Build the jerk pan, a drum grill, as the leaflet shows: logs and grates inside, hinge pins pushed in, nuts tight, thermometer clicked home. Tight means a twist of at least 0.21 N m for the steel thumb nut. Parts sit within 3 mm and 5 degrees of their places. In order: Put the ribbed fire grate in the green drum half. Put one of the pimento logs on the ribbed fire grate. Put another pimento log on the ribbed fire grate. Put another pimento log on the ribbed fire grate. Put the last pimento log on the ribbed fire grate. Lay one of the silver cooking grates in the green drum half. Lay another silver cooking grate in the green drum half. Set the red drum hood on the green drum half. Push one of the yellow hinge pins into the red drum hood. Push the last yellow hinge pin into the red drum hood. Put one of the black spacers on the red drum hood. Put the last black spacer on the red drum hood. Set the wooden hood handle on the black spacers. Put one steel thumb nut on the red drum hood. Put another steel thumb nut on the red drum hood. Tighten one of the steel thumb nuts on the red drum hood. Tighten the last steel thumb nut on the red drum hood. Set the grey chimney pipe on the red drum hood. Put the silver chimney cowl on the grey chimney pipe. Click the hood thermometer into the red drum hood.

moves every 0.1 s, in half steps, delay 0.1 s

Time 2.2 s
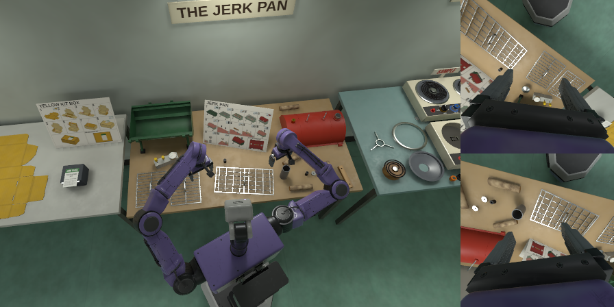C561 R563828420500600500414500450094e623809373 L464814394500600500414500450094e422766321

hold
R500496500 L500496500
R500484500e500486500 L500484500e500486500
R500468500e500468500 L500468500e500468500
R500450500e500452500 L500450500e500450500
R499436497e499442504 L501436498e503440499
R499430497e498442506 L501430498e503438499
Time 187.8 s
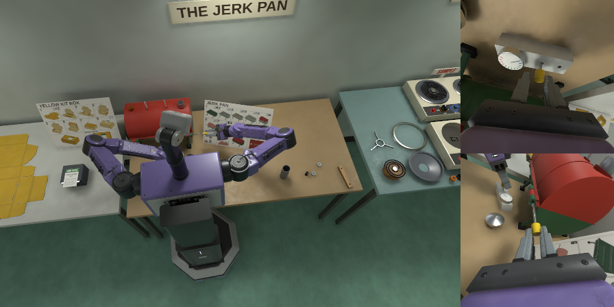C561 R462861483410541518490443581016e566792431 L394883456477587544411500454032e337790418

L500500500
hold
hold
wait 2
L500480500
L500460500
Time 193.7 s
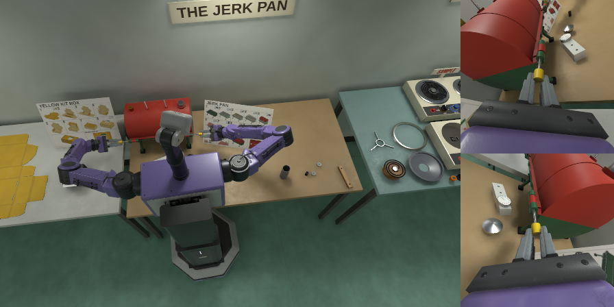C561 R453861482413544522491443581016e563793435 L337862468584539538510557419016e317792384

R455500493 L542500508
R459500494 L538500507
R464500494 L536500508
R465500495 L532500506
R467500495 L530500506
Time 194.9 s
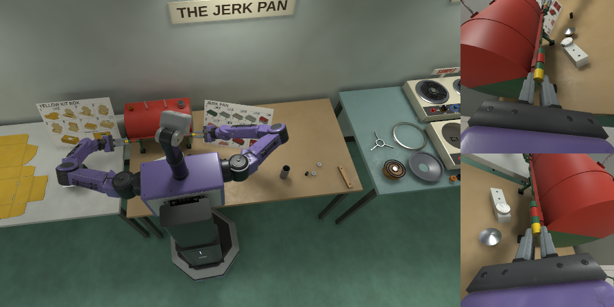C561 R444861481413544522491443581016e559795439 L344862469583539539511557419016e317791382

R503500499 L497500501
R504500500
hold
hold
hold
R504500500500500500514 L497500501500500500514
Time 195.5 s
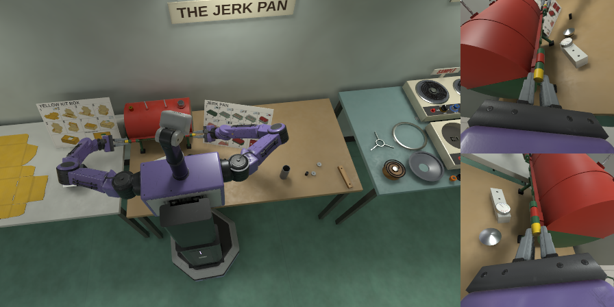C561 R444861481413544521491443581016e559795439 L344862469584539538510557419016e317791383

hold
hold
hold
hold
hold
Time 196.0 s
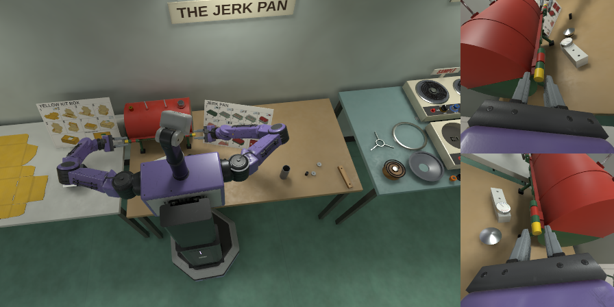C561 R445861481413544522491443581030e559795439 L344862469584539538510557419030e317791383

R520494499 L481496494
R541490499 L463492490499500502500
R578480499501494492500 L445488482500502506500
R604472499503488482500e537408467 L437484481499506513500e497496497
R625464505503482471500e534382464 L427478483500512522500e497490501
R634462509503480465500e525378458 L419470491498518532500e501486509
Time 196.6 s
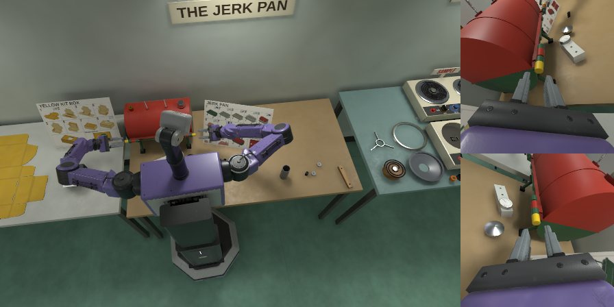C561 R457858481414548519485442580030e565783434 L336860467583542536507557418030e317790382

R640460516501480460500e519378454 L419458504497522540500
R646458518502480458500 L419446513495524543500
R649454521501480455500 L423434521494524547500
R651452522502482453500 L426426524493522549500
R650450524500484452500 L430420519493522549500
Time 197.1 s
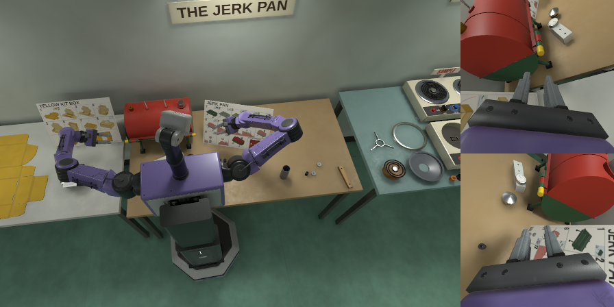C561 R485850483428569509460448576030e568762424 L320851468573564524479554418030e318785388

R650450524500484451500 L435414512493520549500
R652448524500486451500e476422469 L441410498492518551500
R652446524500486451500e474430472 L450408484491516550500
R653446523500488451500 L461408467490514552500
R653446523499490450500 L474406453490512552500
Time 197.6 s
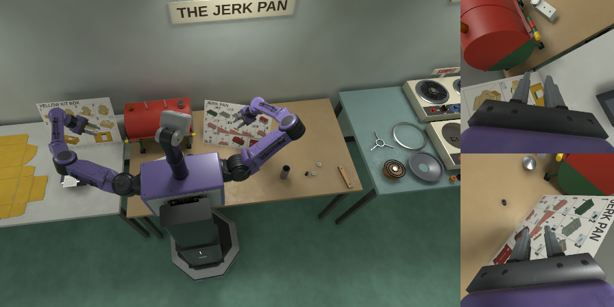C561 R514840487453588503439464570030e564747417 L308834469550586512453538420030e319775388

R652446524499492450500e465446490 L483410439490510552500
R652444524498492452500 L491414432490508552500
R649444526498494452500 L495420427489506549500
R644446523499496454500 L501424429489504548500
R619454520499498461500e473474504 L502436441491504539500
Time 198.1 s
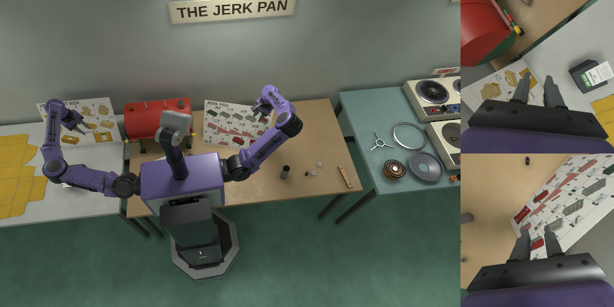C561 R544830491483599500427487567030e557738416 L304817457517598504439514422030e316772373

R590464517499498470500 L503452454493502529500
R554476511499500480500 L501472470495502517500
R527488507
hold
L500500500
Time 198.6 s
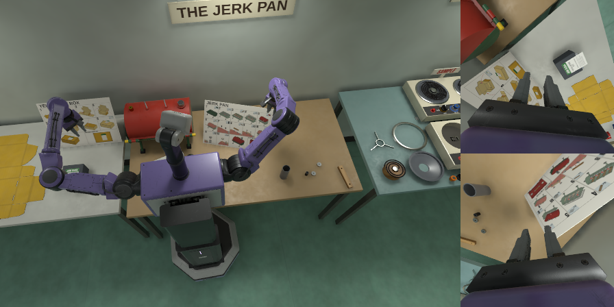C561 R558824494499600500426500567030e555736417 L304809449500600501437501423030e316773368

hold
hold
hold
hold
B495500494
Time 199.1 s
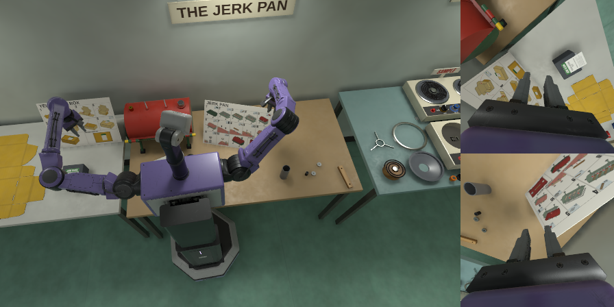C561 R558824494500600500426500567030e555736417 L305809449500600500437500423030e316773368

B486500482
R503498497 B474501466
L505494493 B463502452
R509496489 L507492492 B453503440
L507494494 B446503432
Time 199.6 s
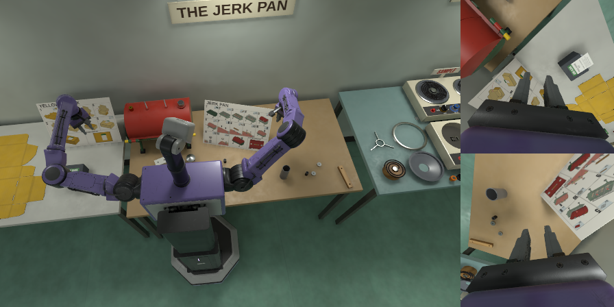C561 R576824466500600499434500575030e562736390 L318809454500600500428500431030e319773371

B441504425
R499498497 L500502500 B437504421
R499498497 B436505418
B437505421
B441504425
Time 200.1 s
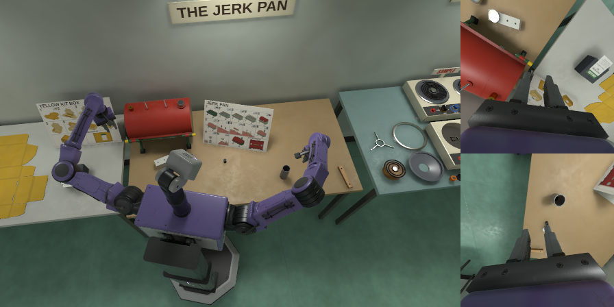C561 R602824396500600500457500590030e568736327 L351809455500600500411500453030e329772376

L497500501 B447504435
R496500505 B455503443
B464502454
R499502508 L498504506 B475501471
R499500508 L499502504 B487501485
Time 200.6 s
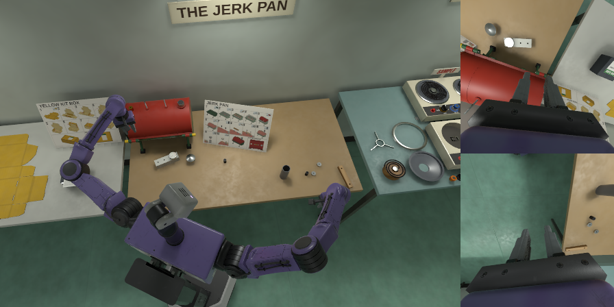C561 R607824346500600500475499597030e562736285 L371808450500600500404500471030e336772377

B499501491
R500502511 L498504506 B510501486
B522500473
R503504503 L504502506 B533499457
R506504500 L509500506499500502500 B543498444
